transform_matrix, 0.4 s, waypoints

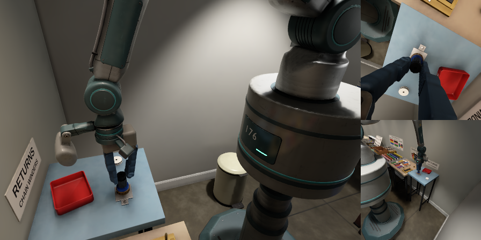R 558 -89 70, 0 -1 -100, 100 8 0, 24. Base. Camera 580 373 496, -36 -80 -49, -92 40 3
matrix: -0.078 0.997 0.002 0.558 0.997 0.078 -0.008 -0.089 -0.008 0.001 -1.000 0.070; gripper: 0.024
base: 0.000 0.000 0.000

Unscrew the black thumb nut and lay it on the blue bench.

matrix: -0.846 0.533 -0.009 0.552 0.533 0.846 0.002 -0.078 0.008 -0.003 -1.000 0.070; gripper: 0.012
